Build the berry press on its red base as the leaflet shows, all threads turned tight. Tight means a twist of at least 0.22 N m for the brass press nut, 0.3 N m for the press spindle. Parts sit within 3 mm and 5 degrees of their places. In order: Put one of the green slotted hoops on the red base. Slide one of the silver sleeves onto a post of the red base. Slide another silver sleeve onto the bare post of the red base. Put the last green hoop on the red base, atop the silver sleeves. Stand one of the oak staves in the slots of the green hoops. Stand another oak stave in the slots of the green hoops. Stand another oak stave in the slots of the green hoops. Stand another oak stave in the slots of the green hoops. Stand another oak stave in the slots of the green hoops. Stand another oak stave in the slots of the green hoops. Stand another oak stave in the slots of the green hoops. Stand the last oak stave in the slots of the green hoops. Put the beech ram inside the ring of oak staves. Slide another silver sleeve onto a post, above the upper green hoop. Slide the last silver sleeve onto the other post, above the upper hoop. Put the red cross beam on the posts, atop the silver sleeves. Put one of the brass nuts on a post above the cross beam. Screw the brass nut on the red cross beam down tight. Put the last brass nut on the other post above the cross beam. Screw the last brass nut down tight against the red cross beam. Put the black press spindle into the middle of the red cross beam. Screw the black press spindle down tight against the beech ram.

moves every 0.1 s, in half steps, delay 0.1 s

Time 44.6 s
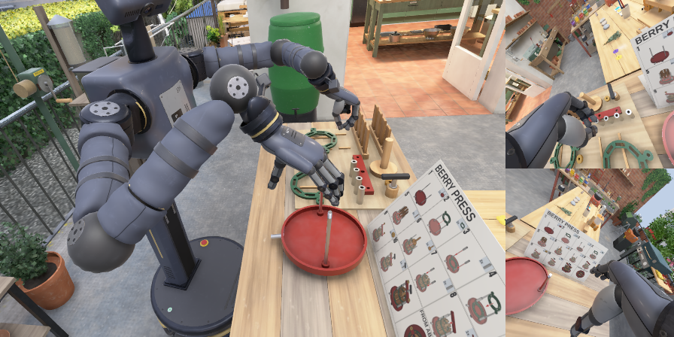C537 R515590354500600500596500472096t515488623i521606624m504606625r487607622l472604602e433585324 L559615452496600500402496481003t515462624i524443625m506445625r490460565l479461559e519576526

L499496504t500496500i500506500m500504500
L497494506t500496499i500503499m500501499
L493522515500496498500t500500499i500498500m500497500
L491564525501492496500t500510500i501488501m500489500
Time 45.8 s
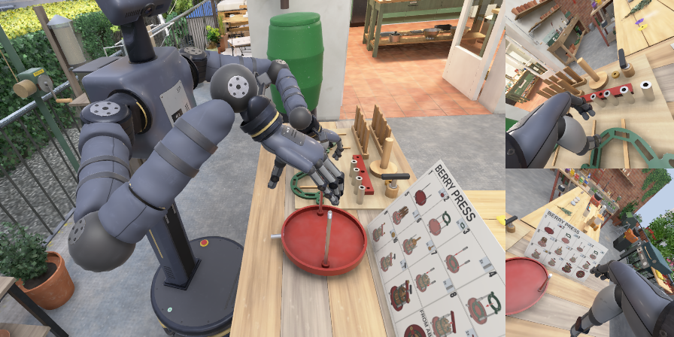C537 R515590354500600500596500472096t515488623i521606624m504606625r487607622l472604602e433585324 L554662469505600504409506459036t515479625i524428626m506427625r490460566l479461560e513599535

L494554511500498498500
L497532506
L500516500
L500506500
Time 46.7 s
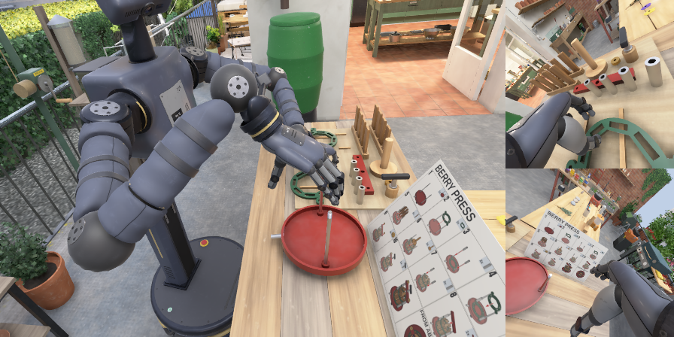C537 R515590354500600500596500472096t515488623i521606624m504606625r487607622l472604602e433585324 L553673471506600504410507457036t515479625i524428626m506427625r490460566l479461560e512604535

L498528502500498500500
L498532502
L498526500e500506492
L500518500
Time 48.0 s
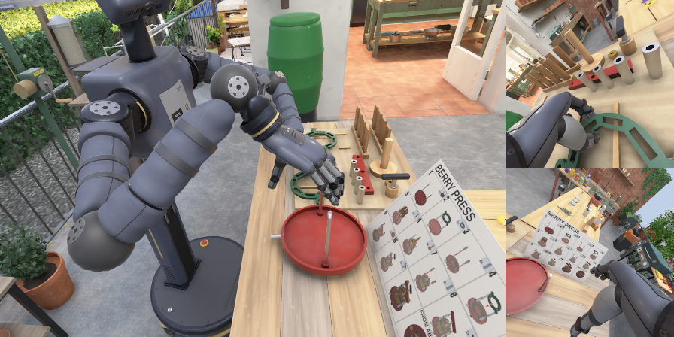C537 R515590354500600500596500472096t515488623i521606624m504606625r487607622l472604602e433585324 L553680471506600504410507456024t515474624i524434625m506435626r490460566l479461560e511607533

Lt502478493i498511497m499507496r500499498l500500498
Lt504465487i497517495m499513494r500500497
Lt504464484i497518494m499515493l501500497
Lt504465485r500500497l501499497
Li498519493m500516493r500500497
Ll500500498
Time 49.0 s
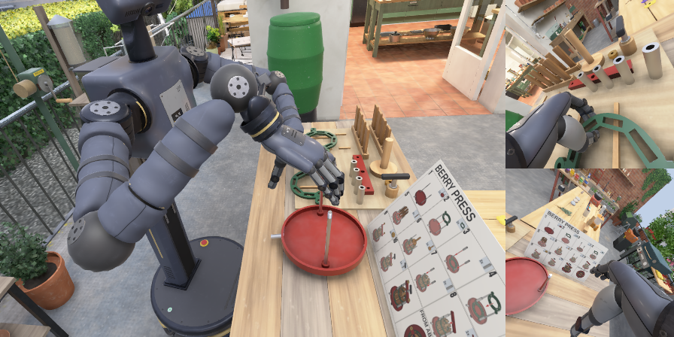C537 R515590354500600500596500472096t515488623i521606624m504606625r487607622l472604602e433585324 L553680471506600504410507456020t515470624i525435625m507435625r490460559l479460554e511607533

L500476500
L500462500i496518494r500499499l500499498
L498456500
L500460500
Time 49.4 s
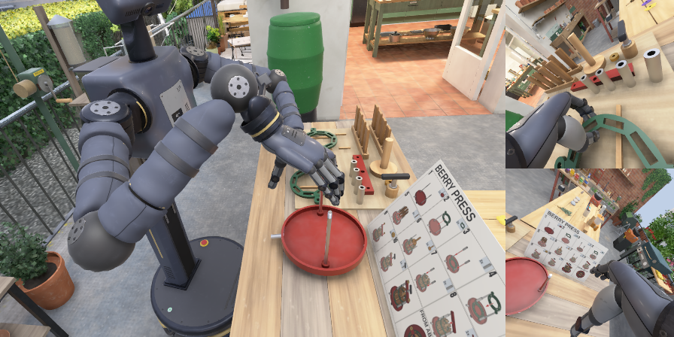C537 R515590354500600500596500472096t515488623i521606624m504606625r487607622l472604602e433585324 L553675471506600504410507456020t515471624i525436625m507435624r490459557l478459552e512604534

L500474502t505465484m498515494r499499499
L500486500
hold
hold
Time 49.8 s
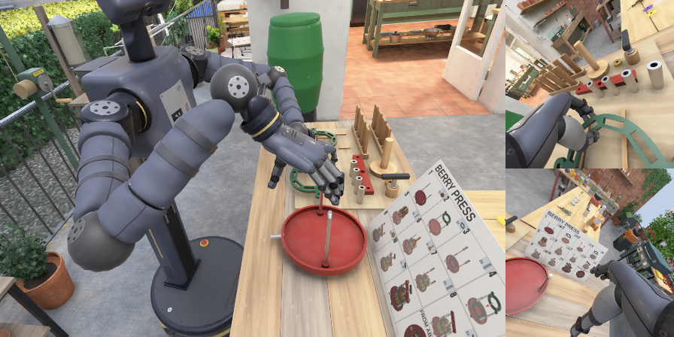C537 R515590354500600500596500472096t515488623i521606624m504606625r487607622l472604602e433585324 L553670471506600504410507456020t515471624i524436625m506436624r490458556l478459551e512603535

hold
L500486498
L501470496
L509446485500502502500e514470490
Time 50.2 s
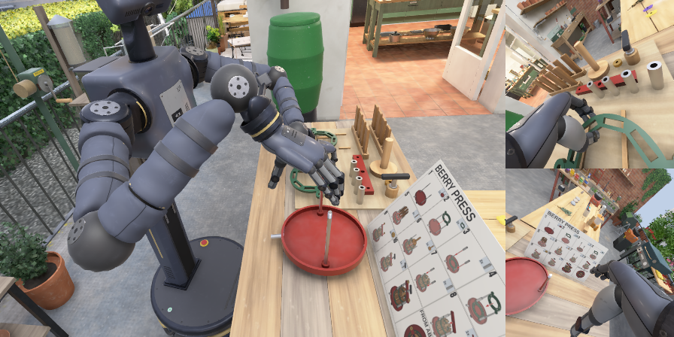C537 R515590354500600500596500472096t515488623i521606624m504606625r487607622l472604602e433585324 L553668471506600504410508456020t515471624i524436625m506436624r490458556l478459551e512602535

L515432474
L519422465498504502500
L521422463497504504500
L521420463499504504500
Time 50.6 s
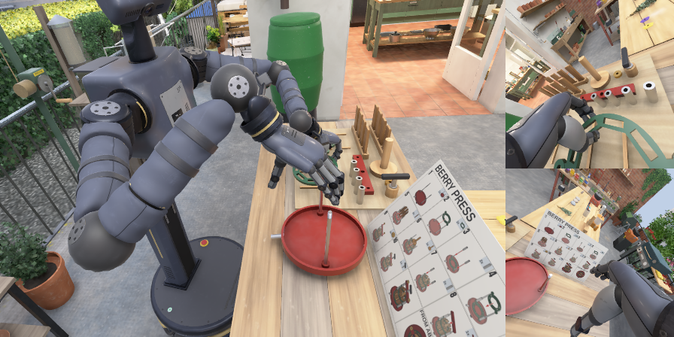C537 R515590354500600500596500472096t515488623i521606624m504606625r487607622l472604602e433585324 L556654465506600503409507458020t515471624i524436625m506436624r490458556l478459551e516595531

L521420463499506504500e516460472
L521420463497506504500e514460472
L521420463497506504500e511462474
L521420463497506504500e512458470
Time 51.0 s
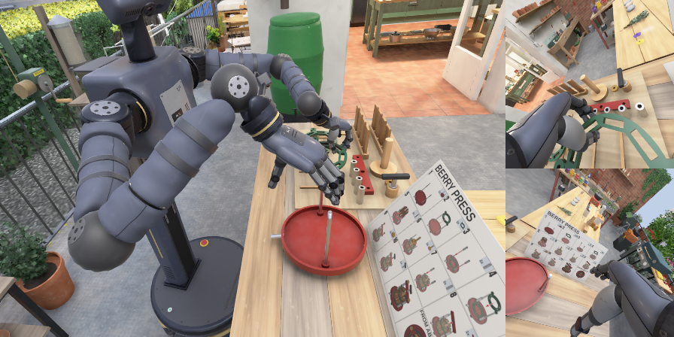C537 R515590354500600500596500472096t515488623i521606624m504606625r487607622l472604602e433584324 L561637457503600502408504462020t515471624i524436625m506436624r490458556l478459551e519587525

L522422461497506504500
L521426455495508505500
L518430448495508505500
L512440437497506504500t503464484r500499499
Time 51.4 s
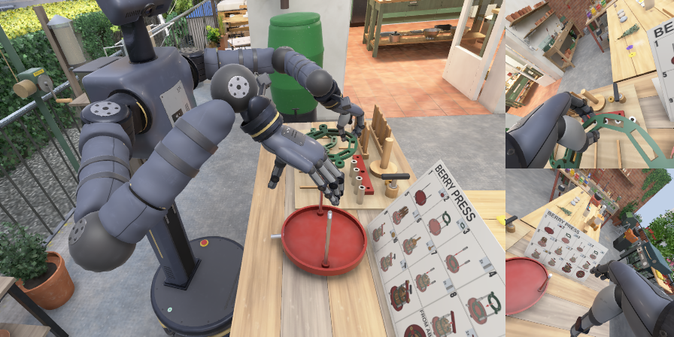C537 R515590354500600500596500472096t515488623i521606624m504606625r487607622l472604602e433585324 L565621448500600500406500467020t515471624i524436625m506436624r490458556l478459551e521579516

L506452428497506504500
L501464421497506504500
L496474416497506504500e494480424
L486482416497506504500e490480423
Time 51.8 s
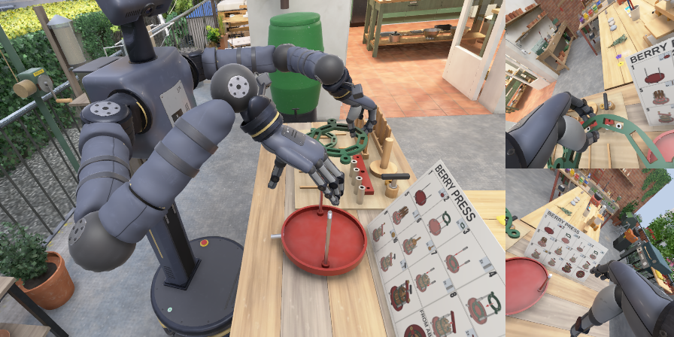C537 R515590354500600500596500472096t515488623i521606624m504606625r487607622l472604602e433584324 L566612432498600498404497471020t514471624i524436625m506435624r490457556l478459551e520574500

L477486418497506504500e487484430
Re502504500 L467496420497506504500
L460500421496506501500
L458508423498504502500e478498435
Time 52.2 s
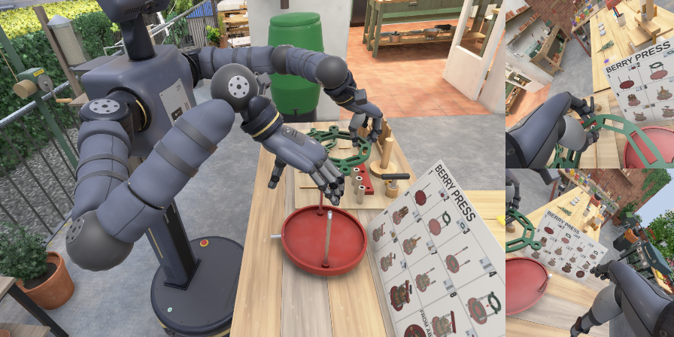C537 R515590354500600500596500472096t515488623i521606624m504606625r487607622l472604602e433585324 L561610414495600497403495475020t514471624i524436625m506435624r490457556l478459551e517573485

Re500498500 L459510429497504504500e478480443
L466526446e482476456
L476536465e487492471
L489536486e495508485
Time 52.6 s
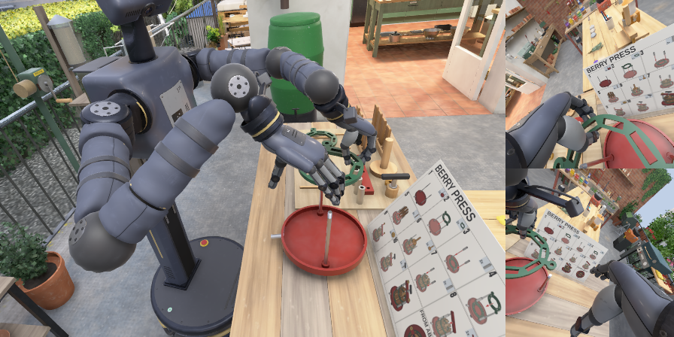C537 R515590354500600500596500472096t515488623i521606624m504606625r487607622l472604602e433585325 L553615400494600496403494478020t514471624i524436625m506435624r490457556l478459551e513570475

L496524497e501512496
L500512502e502508502
L500502502
hold
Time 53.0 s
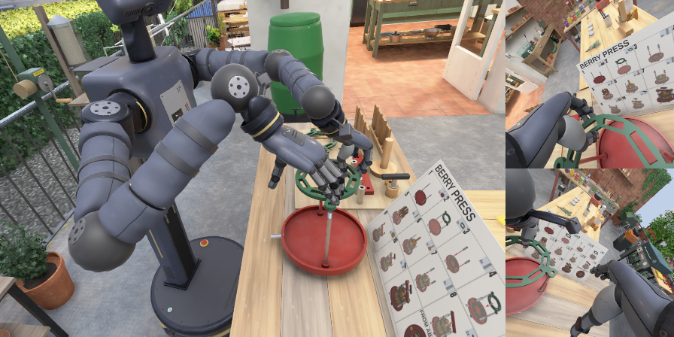C537 R515590354500600500596500472096t515488623i521606624m504606625r487607622l472604602e433585324 L552620399494600496403493478020t514471624i524436625m506435624r490457556l478459551e513572475

hold
hold
hold
hold
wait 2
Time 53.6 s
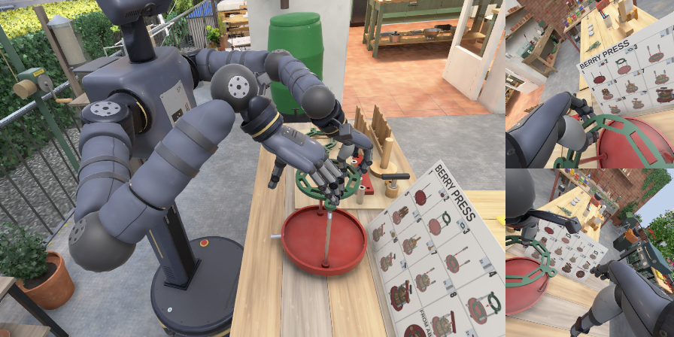C537 R515590354500600500596500472096t515488623i521606624m504606625r487607622l472604602e433585324 L552619399494600496403493478020t514471624i524436625m506435624r490457556l478459551e513572475

hold
L500502502
L500508502500500502500t506464484m500514495
L500510502
L500508502500498502500
L500504500
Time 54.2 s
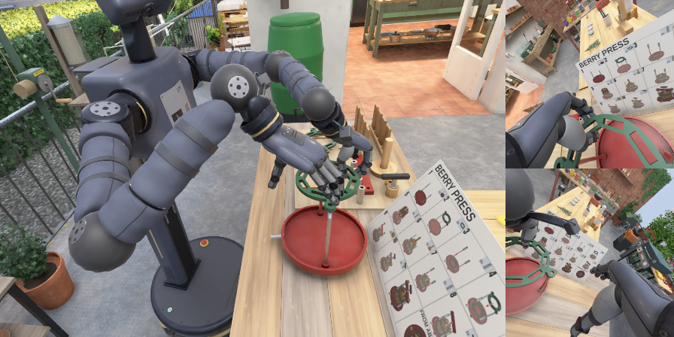C537 R515590354500600500596500472096t515488623i521606624m504606625r487607622l472604602e433585324 L552621399494600496403493478020t515471624i524436625m506435625r490457556l478459551e513573475

L498504500
L498504500
L500506502
L500510502
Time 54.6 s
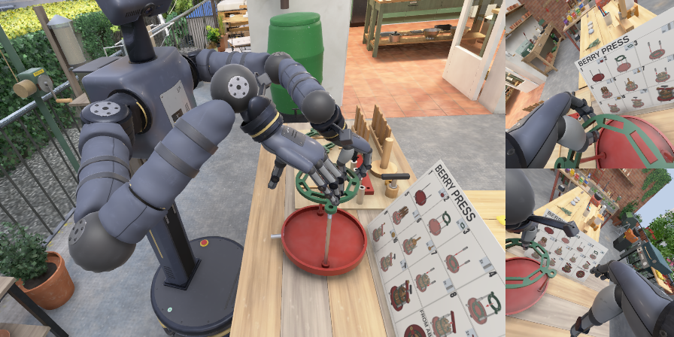C537 R515590354500600500596500472096t515488623i521606624m504606625r487607622l472604602e433585324 L552623399494600496403493477020t515471624i524436625m507435625r490457556l478459551e513574475

L500514502
L500510500
hold
hold
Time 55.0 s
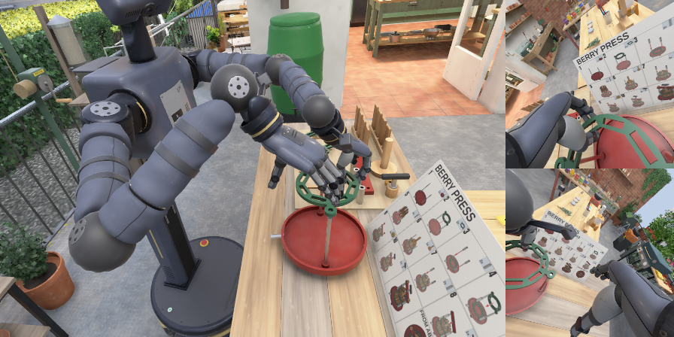C537 R515590354500600500596500472096t515488623i521606624m504606625r487607622l472604602e433585324 L552625399493600496403493477020t515471624i524436625m507435625r490457556l478459551e513575475

hold
hold
L498510502
L498524502
L500542500
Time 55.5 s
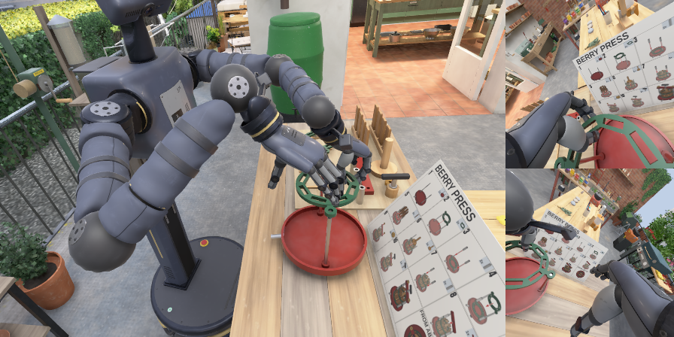C537 R515590354500600500596500472096t515488623i521606624m504606625r487607622l472604602e433585324 L552627399494600496403493477020t515471624i524436625m507435625r490457556l478459551e513577475

L500556500
L500568500
L500572502e496530499
L500572502
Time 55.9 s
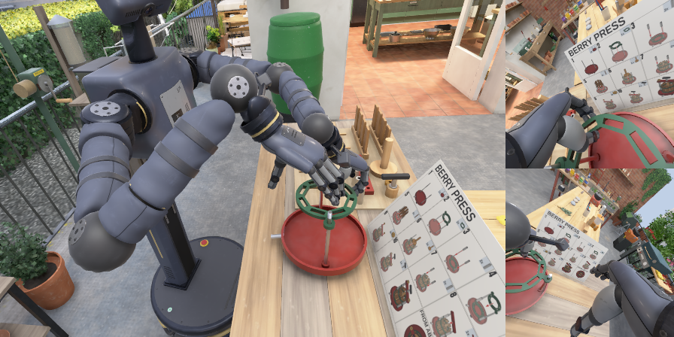C537 R515590354500600500596500472096t515488623i521606624m504606625r487607622l472604602e433585324 L552640399493600496403493477020t515471624i524436625m507435625r490457556l478459551e512584474

L500572500e489546494
L500572500e485558495
L500574502m499515493e485552495
L500570502e485540493
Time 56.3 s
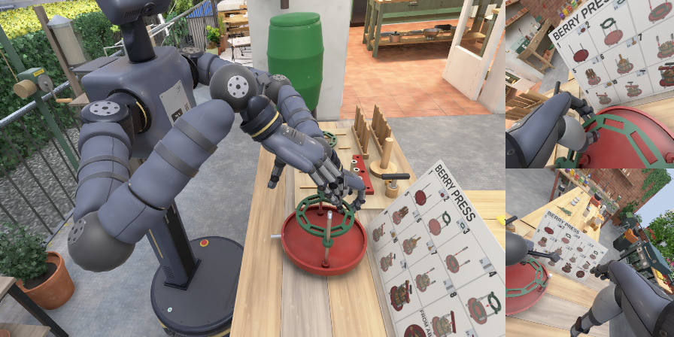C537 R515590354500600500596500472096t515488623i521606624m504606625r487607622l472604602e433585324 L552656399493600496403492477020t515471624i524436625m507435625r490457556l478459551e509594473

L500562500e483534491
L500548500e485526491
L500534502e489522494
L500522500e490520498
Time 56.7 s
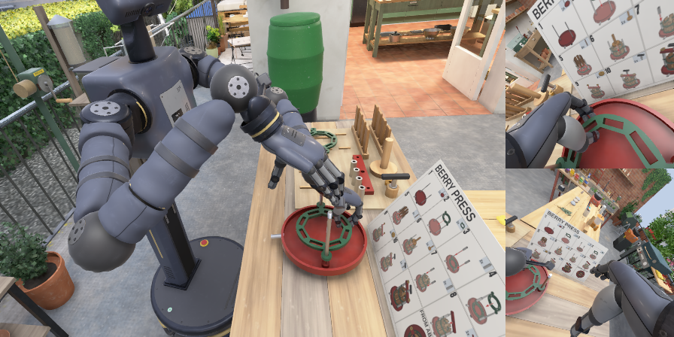C537 R515590354500600500596500472096t515488623i521606624m504606625r487607622l472604602e433585324 L552669399493600496403493477020t515471624i524436625m507435625r490457556l478459551e506601471

L500516500e490520498
L498508500e494510499
Le500500502
hold
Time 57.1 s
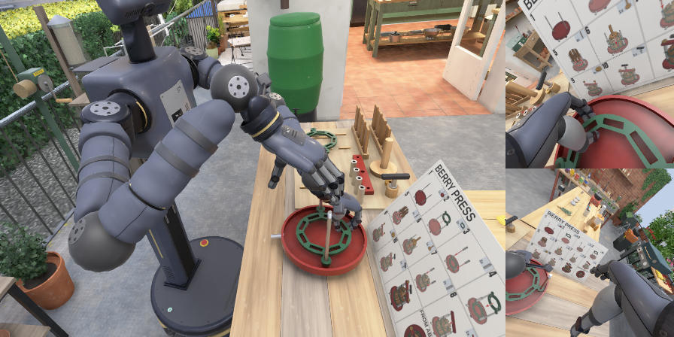C537 R515590354500600500596500472096t515488623i521606624m504606625r487607622l472604602e433585324 L552672399493600496403493477020t515471624i524436625m507435625r490457556l478459551e505603470

hold
hold
L500502502
L500506502500500500500t504472489i498513496m499511496
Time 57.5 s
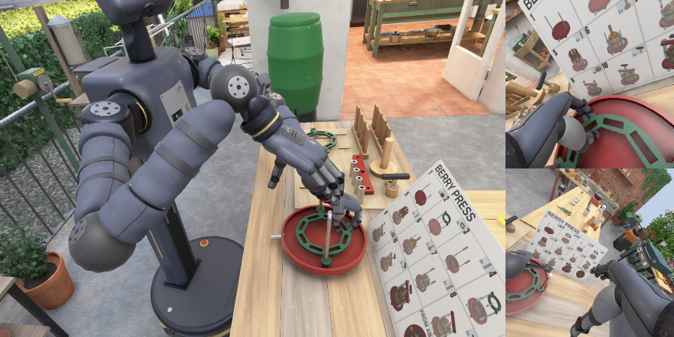C537 R515590354500600500596500472096t515488623i521606624m504606625r487607622l472604602e433585324 L552672399494600496403493477020t515471624i524436625m507435625r490457556l478459551e505603470

L498506500t501490498i499505499m500504499
Lt500501500i500499500m500499500
Lt500502500i500498500m500498500
Lt500503500i500497500m500497500
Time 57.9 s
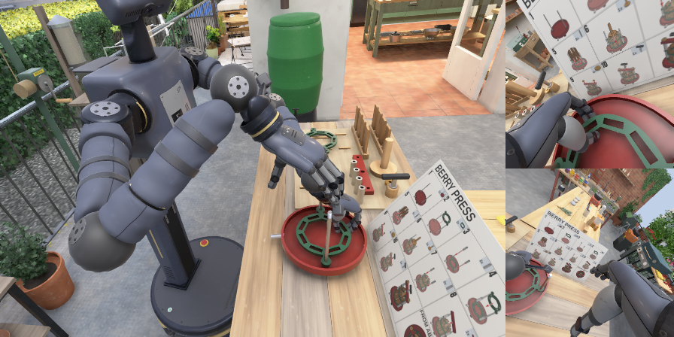C537 R515590354500600500596500472096t515488623i521606624m504606625r487607622l472604602e433585324 L552673399494600496403493477024t515473625i524435626m506434625r490457556l478459551e505604470

Lt500503500i500496500m500496500
Lt500507500i500493500m500493500r500502504l500500503
Lt500505500i500495500m500495500r500501504l500501503
Lm500498500r500502507l501502506
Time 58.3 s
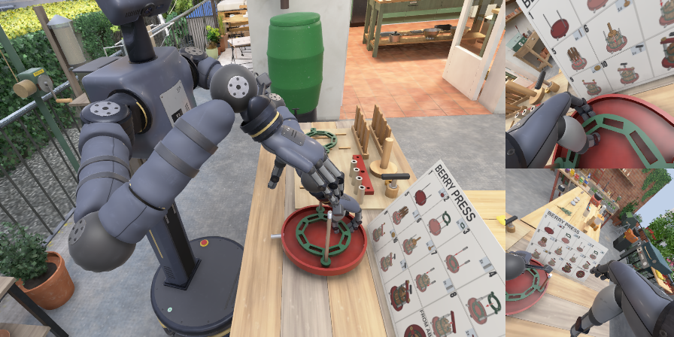C537 R515590354500600500596500472096t515488623i521606624m504606625r487607622l472604602e433585324 L552673399494600496403493477034t515478625i524429626m506428625r490458558l478459552e505604470

Ll500501504
Lt501500500r500500504l500500503
Lr500500502l500500502
Lt500499500r500500502
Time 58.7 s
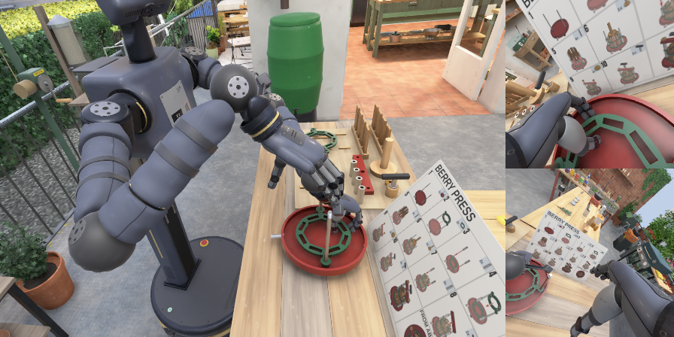C537 R515590354500600500596500472096t515488623i521606624m504606625r487607622l472604602e433585324 L552673399494600496403493477037t515479625i524427626m506428625r490459564l478460558e505604470

Lr500500502
Lr500500502l501500501
L500498502
L500490502
L500480500l500501501
L500462500
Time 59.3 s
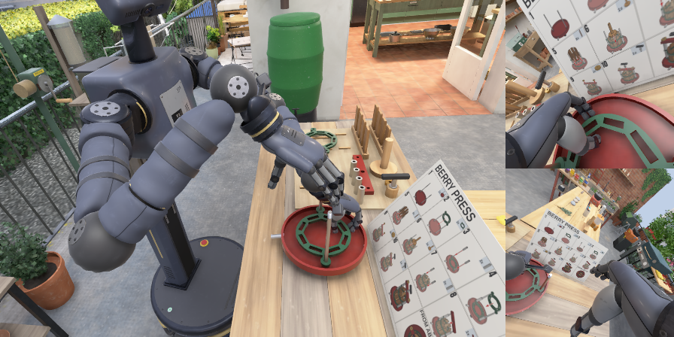C537 R515590354500600500596500472096t515488623i521606624m504606625r487607622l472604602e433585324 L552672399494600496403493477036t515479625i524427626m506428625r490459566l479460559e505603471

L500448500
L502448502
L500456500
L500468500
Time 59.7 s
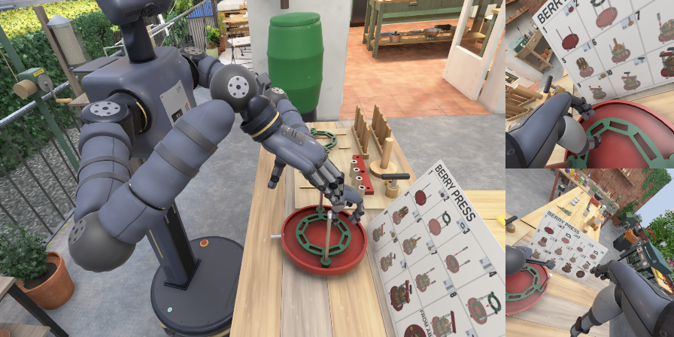C537 R515590354500600500596500472096t515488623i521606624m504606625r487607622l472604602e433585324 L552662399494600495403493477036t515479625i524427626m506428625r490459566l478461560e508599473

L500480500
hold
hold
hold
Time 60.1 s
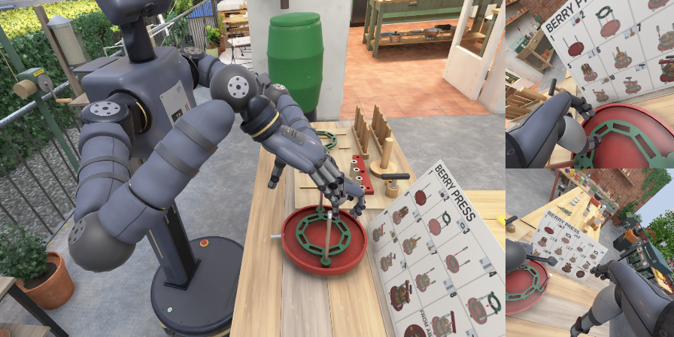C537 R515590354500600500596500472096t515488623i521606624m504606625r487607622l472604602e433585324 L552658399494600496403493477036t515479625i524427626m506428625r490459566l478461560e509598473

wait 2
Lt500501500i499499500
Lt500508501i498490502m499508496
Lt500520501i496478501m499521480
Lt500528499i495472499m499528461
Lt500526497i494477496m500519456
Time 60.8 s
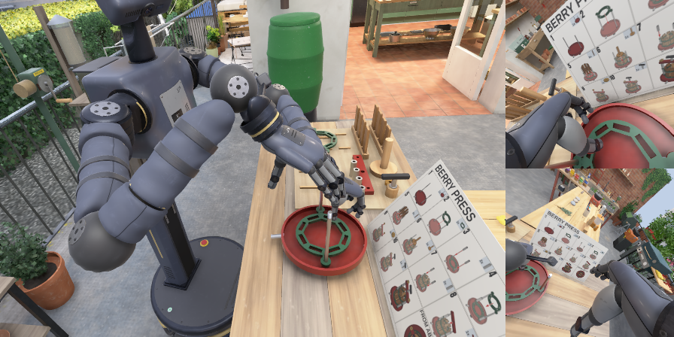C537 R515590354500600500596500472096t515488623i521606624m504606625r487607622l472604602e433585324 L552658399494600496403493477053t515496626i521407627m505449605r490459566l478461560e509598473

Lm500508473
Li497496498m501501488
Lm501500496
hold
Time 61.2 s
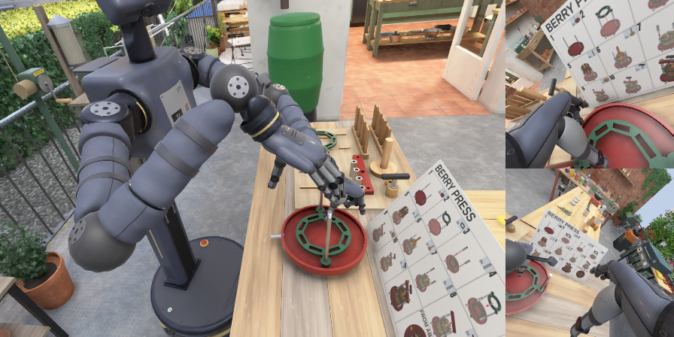C537 R515590354500600500596500472096t515488623i521606624m504606625r487607622l472604602e433585324 L552658399494600496403493477069t515512623i516398625m506457576r490459566l478461560e509598473

hold
Lm500500499
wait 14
L502486502
L506472509500502500500e511480514
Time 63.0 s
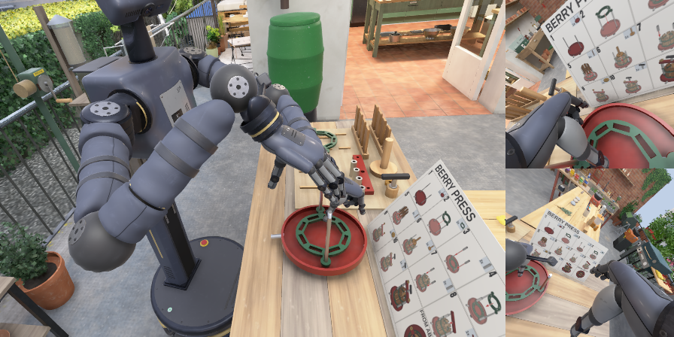C537 R515590354500600500596500472096t515488623i521606624m504606625r487607622l472604602e433585324 L552657399494600496403493477070t515512623i516399625m506456574r490459566l478461560e509597473

L528470532494512501500e529480552
L550476557488524500500t500490501i499503500
L563484575482534501500t500482501i499511500
L563492584477542502500t500483501
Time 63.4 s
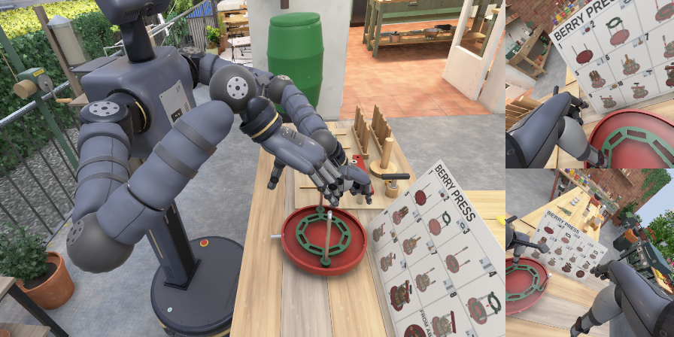C537 R515590354500600500596500472096t515488623i521606624m504606625r487607622l472604602e433585324 L561652409492599489401492493058t515503624i515404626m506456574r490459566l478461560e516595490

L557502584475546501500t500486501
L547508582475548501500t500486500i500508499e504510625
L539512585475546501500t500488500i500512500
L536512590475544501500t500490500i500513500
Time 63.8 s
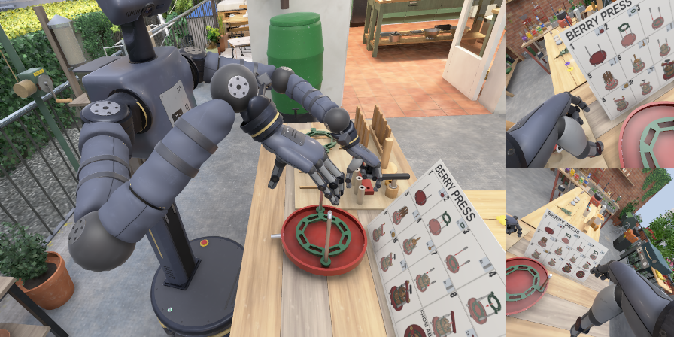C537 R515590354500600500596500472096t515488623i521606624m504606625r487607622l472604602e433585324 L571653427485596475405492529034t515486624i515416625m506456574r490459566l478461560e518597517

L529514593478542500500t500498500i500512500
L525516592480538500500t500499500i500505500
L517518579484530499500t500499500i500504500
L511520559488520498500t500497500
